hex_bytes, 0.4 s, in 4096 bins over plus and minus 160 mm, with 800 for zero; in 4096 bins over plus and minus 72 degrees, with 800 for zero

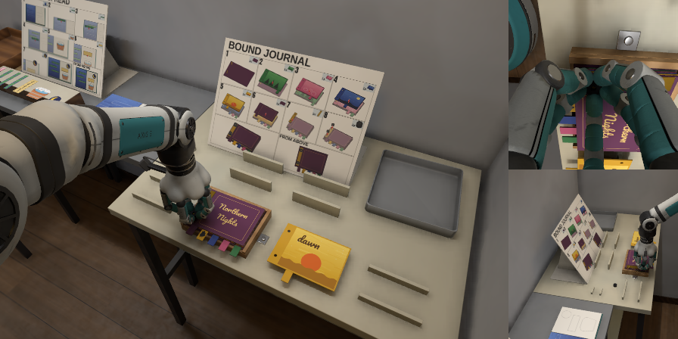R -162 651 499, 0 100 0, 98 0 20, 13, tips 0 -14 146, 14 -5 146, 9 11 146, -8 13 146, -12 -7 146. Base. Camera 703, -2 72 70, 100 3 0

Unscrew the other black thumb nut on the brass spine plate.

8067FE80480080330AFFF80080080080180D7FA80080080080080080080B7F37FF800800800
